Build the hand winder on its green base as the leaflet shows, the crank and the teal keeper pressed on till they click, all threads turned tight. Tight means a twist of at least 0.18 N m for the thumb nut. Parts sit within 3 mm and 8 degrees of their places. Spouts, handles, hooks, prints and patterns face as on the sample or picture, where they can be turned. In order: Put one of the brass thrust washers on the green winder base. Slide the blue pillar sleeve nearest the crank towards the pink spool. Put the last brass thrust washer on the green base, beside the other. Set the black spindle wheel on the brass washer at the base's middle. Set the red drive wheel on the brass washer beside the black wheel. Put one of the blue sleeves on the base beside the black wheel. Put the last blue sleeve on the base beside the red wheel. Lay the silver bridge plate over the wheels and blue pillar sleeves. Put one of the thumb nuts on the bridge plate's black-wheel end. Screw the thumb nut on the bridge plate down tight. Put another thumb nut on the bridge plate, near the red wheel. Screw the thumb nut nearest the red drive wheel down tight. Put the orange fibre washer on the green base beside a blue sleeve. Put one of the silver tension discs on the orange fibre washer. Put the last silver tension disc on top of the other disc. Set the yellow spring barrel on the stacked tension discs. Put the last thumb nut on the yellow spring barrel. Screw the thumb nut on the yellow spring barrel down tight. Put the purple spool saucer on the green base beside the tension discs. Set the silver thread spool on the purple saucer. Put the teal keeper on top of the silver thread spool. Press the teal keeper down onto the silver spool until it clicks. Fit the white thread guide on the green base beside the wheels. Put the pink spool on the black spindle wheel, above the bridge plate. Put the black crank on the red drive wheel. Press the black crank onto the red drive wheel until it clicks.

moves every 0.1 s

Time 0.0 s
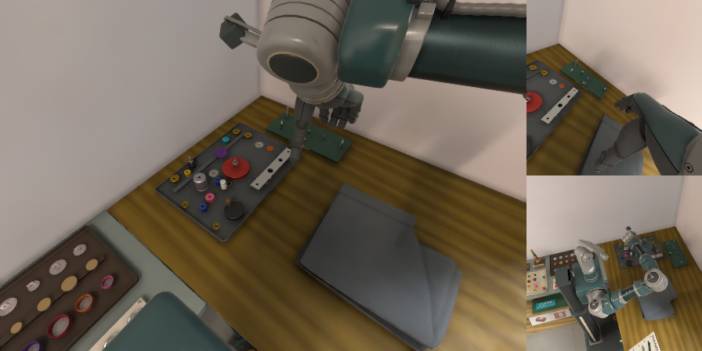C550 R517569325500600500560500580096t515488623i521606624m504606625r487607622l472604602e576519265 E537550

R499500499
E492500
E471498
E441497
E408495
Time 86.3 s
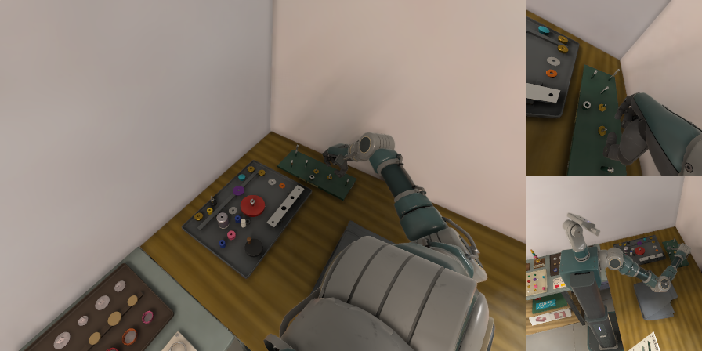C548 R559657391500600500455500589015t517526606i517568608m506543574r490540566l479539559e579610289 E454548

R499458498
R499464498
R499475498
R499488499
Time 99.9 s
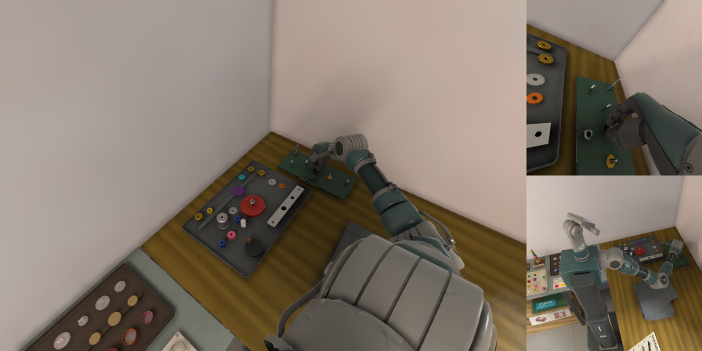C548 R547663398501600504469496595002t515537624i524555626m507554625r490543556l478542551e573612294 E454548

hold
hold
Rt502508498
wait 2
Rt501504499i499497499m500498499
Rt500500499i500499500m500499500
Rt500499500i500501500m500501500
Rt500498500i500502500m500502500
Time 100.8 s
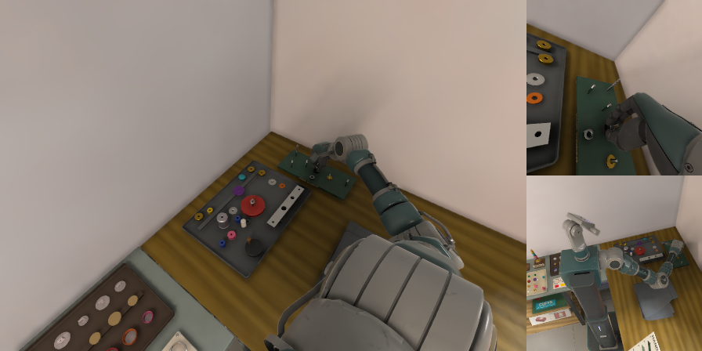C548 R547663399501600504469496595004t515536624i524555626m506555626r490543556l478542551e573612294 E454548

Rt500498500i500503500m500503500
R499499498t500497500i500503500m500503500
Rt500492500i500509500m500512500r500499502l501498502
Rt500489500i500512500m500517500r500498506l500499503
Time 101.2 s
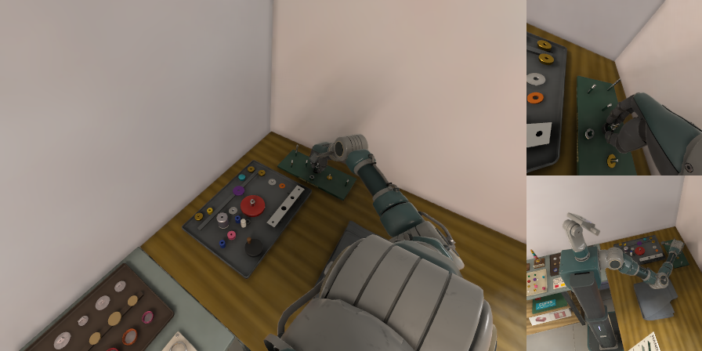C548 R547663398501600504469496595017t515530624i524562626m506562625r490542557l478541552e573612294 E454548

Rt500492500m500512500r500499505l501498506
Rm500504500r500499503l500500504
Rr500500502l500500502
Rr500500502l500500502
Rr500500502
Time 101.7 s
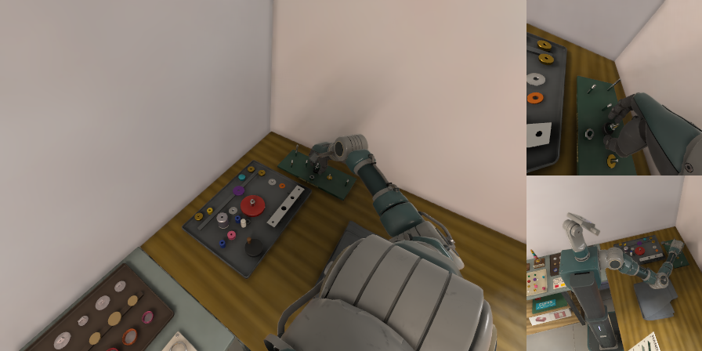C548 R547663398501600504469496595031t515524624i524570626m506570625r490541562l478540557e573612294 E454548

Rr500500502
Rr500500502l500500501
R500499499
Rr500500502
R500496499r500499501l501499501
R499489499r500499501
R499479498t500501500i500498500
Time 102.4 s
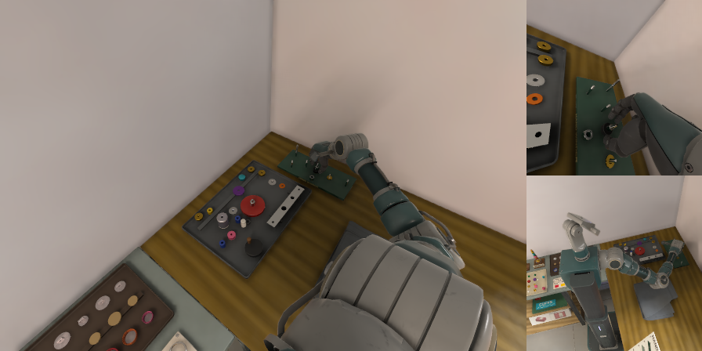C548 R547661398501600504469496595031t515524624i524570626m506570625r490540566l479539559e574612294 E454548

R498470497t501505499i499496499m500498499r500500499l500500499
R492464493t500502500i500497500m501498500r499500500l500501500
R480462486t500502500r499500500l500501500
R468469479499500500500t500505499i500497499m500498499r500500499l500500499
